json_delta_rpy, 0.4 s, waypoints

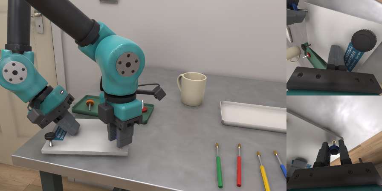R 700 -100 50, 0 0 -100, 73 -68 0, 24. L 568 -55 35, 64 7 -76, -76 -9 -65, 0. Camera 806 -615 396, -10 91 -41, 99 12 3

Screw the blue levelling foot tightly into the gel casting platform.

{"right": {"position": {"x": 0.9, "y": 0.3, "z": 1.0}, "rotation": {"roll": 0.0, "pitch": 0.0, "yaw": 28.9}, "grip": 0.41}, "left": {"position": {"x": 0.6, "y": 0.7, "z": -7.9}, "rotation": {"roll": -0.4, "pitch": 0.6, "yaw": 0.0}}}
